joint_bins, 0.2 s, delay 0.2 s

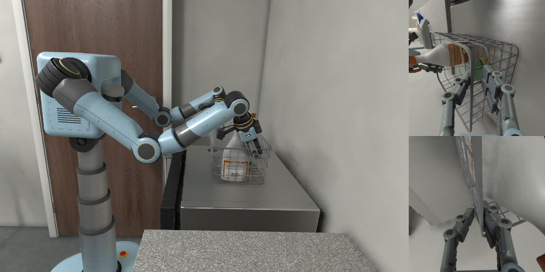R joints 50 2 77 19 -98 12, 681 -194 1005, 43 29 -86, 3 94 33, 9. L joints 45 6 77 63 -108 24, 573 100 1018, 0 -81 -59, 0 59 -81, 19. Torso joints 451. Camera 450 -1063 1340, 4 95 -30, 100 -3 4

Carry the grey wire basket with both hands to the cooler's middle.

128 129 129 129 128 127 0 129 129 127 129 127 127 0 128
